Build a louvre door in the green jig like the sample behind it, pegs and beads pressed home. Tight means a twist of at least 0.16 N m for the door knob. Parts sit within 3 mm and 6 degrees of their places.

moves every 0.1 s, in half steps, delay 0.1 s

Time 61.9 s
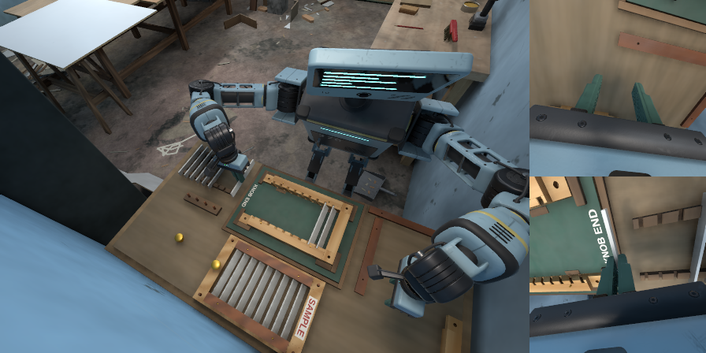C556 R469682366519598493413520544004e430643442 L570670270501600500546500589045e632624314

R600494427486500473500
R602498428488500474500
R599500429488500474500
R599504429488498474500
R599508429488500474500e520512433
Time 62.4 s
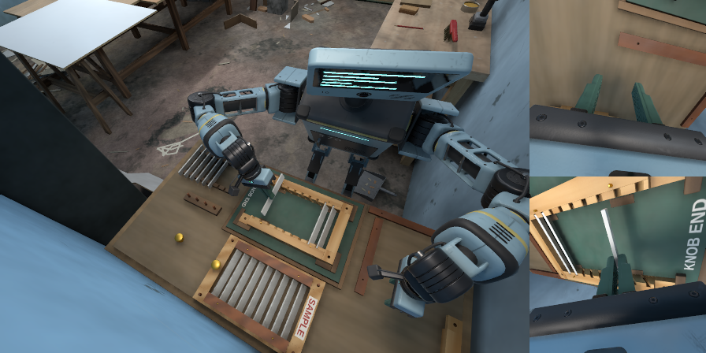C556 R497681347542589483421545541004e433642423 L570670270501600500546500589045e632624314

R596514432489500475500
R586516441490500478500
R566520456492500485500
R542518472493500489500
R519510487
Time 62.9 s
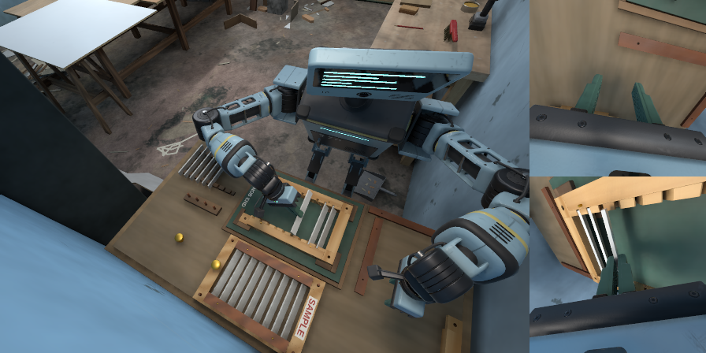C556 R519685332558578477430562536004e439647406 L570670270501600500546500589045e632623314

hold
hold
hold
R501504498
R504508498
R505510497
